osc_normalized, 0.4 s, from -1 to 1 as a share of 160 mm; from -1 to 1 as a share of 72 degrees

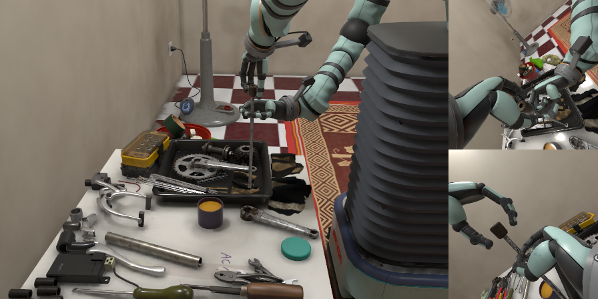R 492 80 605, 37 93 0, 93 -37 0, 0, tips 16 29 91, 16 44 91, 5 38 53. L 484 69 665, -2 1 -100, -42 91 2, 38, tips 12 -14 104, 17 -64 105, 4 -65 105. Camera 483 937 969, 7 -88 -46, -100 -8 0

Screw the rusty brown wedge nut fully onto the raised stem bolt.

[0.000, -0.001, 0.000, 0.000, 0.000, 0.000, 0.99, 0.000, 0.000, 0.000, 0.000, 0.000, 0.000, 0.000, 0.000, 0.000, 0.021, 0.006, 0.001, 0.006, -0.007, 0.584, 0.05, 0.000, 0.000, 0.000, 0.000, 0.000, 0.000, 0.000, 0.000, 0.000]
